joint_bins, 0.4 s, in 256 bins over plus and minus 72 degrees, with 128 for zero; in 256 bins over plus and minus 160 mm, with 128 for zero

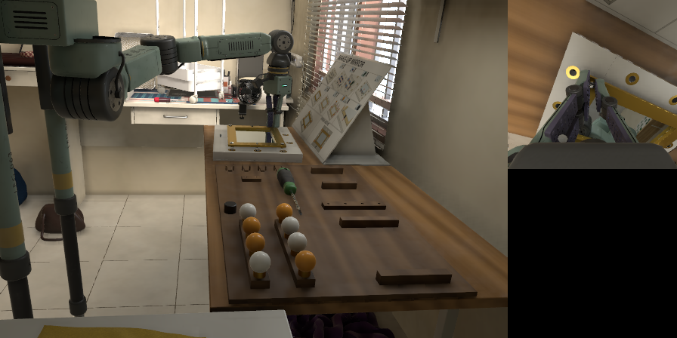R joints -81 98 86 68 84 96 166, 658 460 55, 0 0 -100, 44 -90 0, 7. Torso joints 590. Base. Camera 492 -881 366, 7 94 -33, 100 -6 5

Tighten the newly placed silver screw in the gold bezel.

128 129 130 128 126 127 73 46 128 128 128 128
